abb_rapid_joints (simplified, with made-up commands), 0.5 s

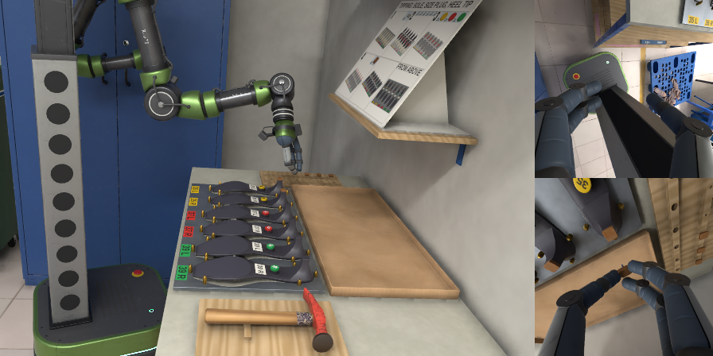R joints 22 7 100 -34 -100 -72, 505 -446 898, 34 -7 -94, 63 75 17, 4, tips 0 -12 144, 12 13 147, -12 4 145. L joints -15 -35 138 65 -99 90, 197 27 961, -3 -42 -91, -43 -81 39, 58, tips 0 39 146, 12 -37 147, -12 -37 147. Torso joints 684. Base. Camera -158 -1576 1321, 43 84 -33, 90 -42 9
T_ROB_R: MoveAbsJ [21.6,7.0,99.6,-34.3,-100.0,-71.7], v10, fine, tool0;
T_ROB_R: g_MoveTo 3.9;
T_ROB_R: Set_thumb [0.0,-12.4,144.2];
T_ROB_R: Set_index [11.5,13.4,146.6];
T_ROB_R: Set_middle [-11.5,3.8,144.5];
T_ROB_L: MoveAbsJ [-15.3,-35.0,137.8,65.1,-99.1,89.7], v10, fine, tool0;
T_ROB_L: g_MoveTo 58.4;
T_ROB_L: Set_thumb [0.0,38.6,145.8];
T_ROB_L: Set_index [11.5,-37.0,146.9];
T_ROB_L: Set_middle [-11.5,-37.0,146.6];
Set_torso [683.7];
Set_base [0.0,0.0,0.0];

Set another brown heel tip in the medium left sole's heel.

T_ROB_R: MoveAbsJ [40.2,6.5,101.0,-30.4,-90.2,-88.0], v300, fine, tool0;
T_ROB_R: g_MoveTo 0.0;
T_ROB_R: Set_thumb [0.0,-8.5,142.5];
T_ROB_R: Set_index [11.5,7.4,144.4];
T_ROB_R: Set_middle [-11.5,3.5,144.4];
T_ROB_L: MoveAbsJ [-15.4,-35.0,137.8,65.1,-99.1,89.7], v10, fine, tool0;
T_ROB_L: g_MoveTo 58.3;
T_ROB_L: Set_thumb [0.0,38.5,145.8];
T_ROB_L: Set_index [11.5,-37.5,146.9];
T_ROB_L: Set_middle [-11.5,-36.5,146.5];
Set_base [0.1,0.1,0.0];
